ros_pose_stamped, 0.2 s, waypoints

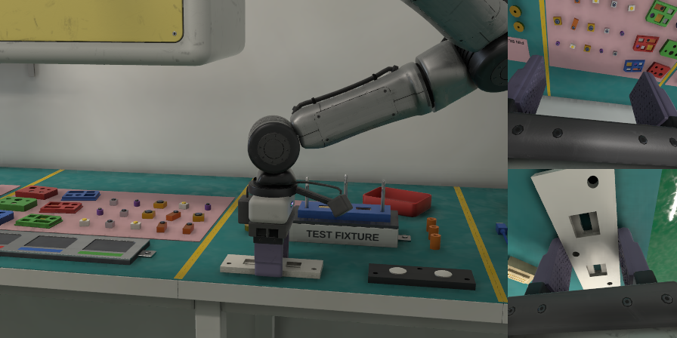R 284 -149 15, 0 0 -100, -100 0 0, 52. L 448 107 295, 0 0 -100, 0 100 0, 94. Base. Camera -658 -294 369, 96 18 -22, 18 -98 0
right_pose: {position: {x: 0.2837, y: -0.1491, z: 0.0152}, orientation: {x: -0.707, y: 0.707, z: 0.001, w: 0.002}}
right_gripper: {position: 0.0517}
left_pose: {position: {x: 0.4478, y: 0.1067, z: 0.2951}, orientation: {x: 0.000, y: -1.000, z: 0.000, w: 0.000}}
left_gripper: {position: 0.0940}
base: {forward: 0.0000, left: 0.0000, turn_left: 0.000}

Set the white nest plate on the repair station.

right_pose: {position: {x: 0.2841, y: -0.1490, z: 0.0127}, orientation: {x: -0.706, y: 0.708, z: 0.000, w: 0.002}}
right_gripper: {position: 0.0627}
left_pose: {position: {x: 0.4477, y: 0.1064, z: 0.2950}, orientation: {x: 0.000, y: -1.000, z: 0.000, w: 0.000}}
